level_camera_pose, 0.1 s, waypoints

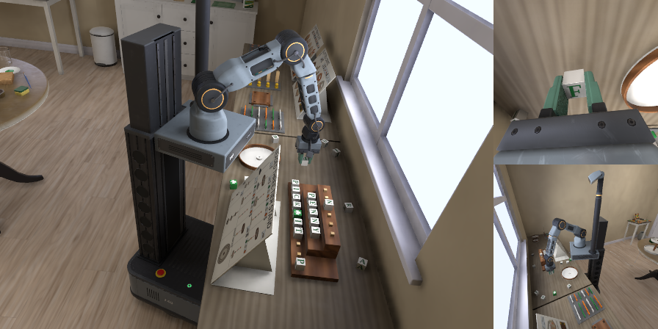R 338 896 1267, 0 100 0, -100 0 -7, 27. Base. Camera 959, 6 60 80, 100 -10 0
R585724567500600500400500493027 B500500500

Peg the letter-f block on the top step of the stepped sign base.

R588717549499600500415500447019
